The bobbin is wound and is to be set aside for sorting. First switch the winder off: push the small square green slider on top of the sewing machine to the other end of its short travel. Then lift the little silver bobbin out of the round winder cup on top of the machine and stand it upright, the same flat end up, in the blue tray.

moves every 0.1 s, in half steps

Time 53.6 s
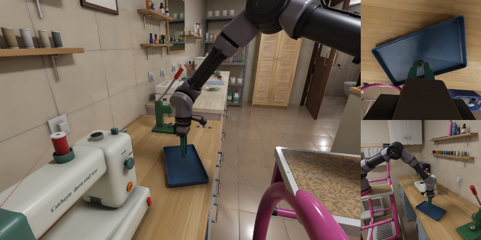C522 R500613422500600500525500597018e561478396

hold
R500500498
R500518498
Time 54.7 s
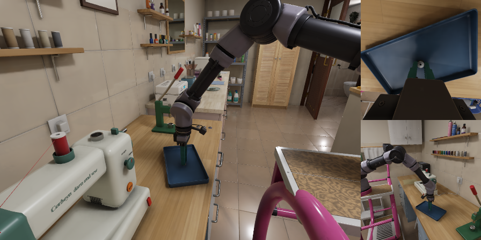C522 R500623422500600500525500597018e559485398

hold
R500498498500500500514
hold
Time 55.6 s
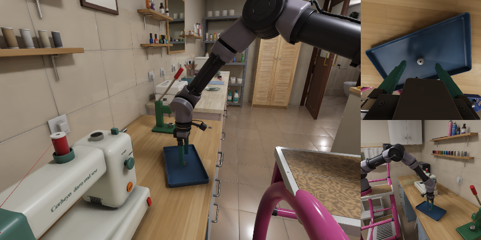C522 R500616422500600500525500597080e560482397

R500410498500500500500
R502408498
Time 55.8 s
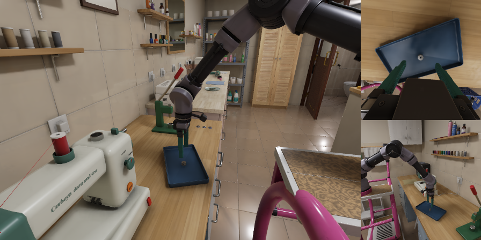C522 R500606422500600500525500597080e562475395

R502418498
R500442498
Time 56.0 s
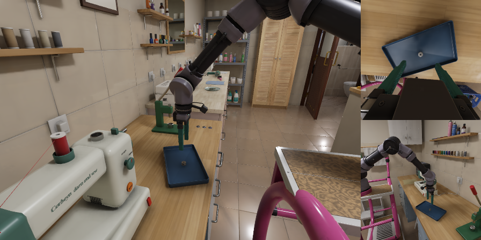C522 R500598422500600500525500597080e565469393

R500468498
R500486498
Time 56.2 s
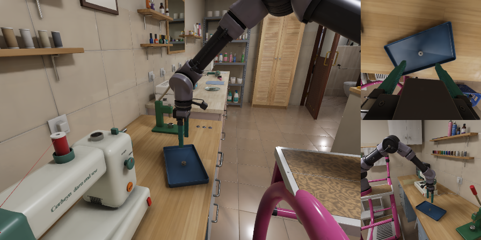C522 R500596422500600500525500597080e566467393

hold
hold
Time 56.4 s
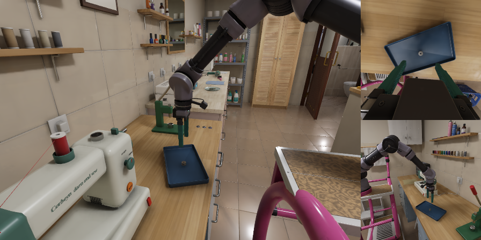C522 R500596422500600500525500597080e566467393

hold
hold
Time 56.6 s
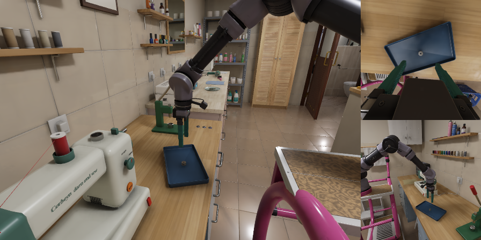C522 R500596422500600500525500597080e566467393

hold
hold
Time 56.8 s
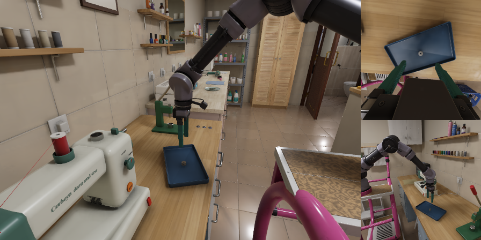C522 R500596422500600500525500597080e566467393

hold
hold
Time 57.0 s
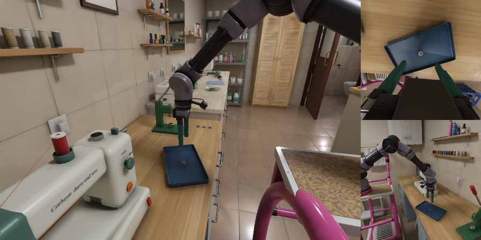C522 R500596422500600500525500597080e566467393

done
